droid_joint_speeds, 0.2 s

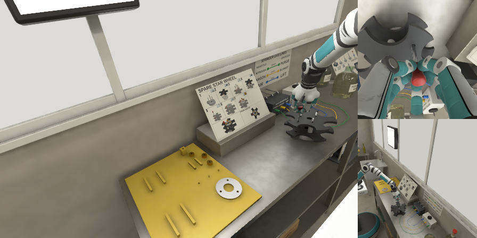R joints 46 31 95 -2 37 -7, 502 -466 1004, 19 -23 -95, 76 -58 29, 13, tips 0 -15 146, 14 -6 147, 9 12 146, -9 10 146, -13 -5 147. Torso joints 701. Base. Camera 105 424 1489, 78 -39 -48, -52 -84 -16

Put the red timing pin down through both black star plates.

[0.00, 0.03, 0.01, 0.00, -0.05, 0.00, 1.00, 0.000, 0.000, 0.000, 0.000, 0.000, 0.000, -0.003, 0.005, -0.003, 0.000, 0.000, 0.000, 0.000, 0.000, 0.000, 0.000, 0.000, 0.000, 0.00]
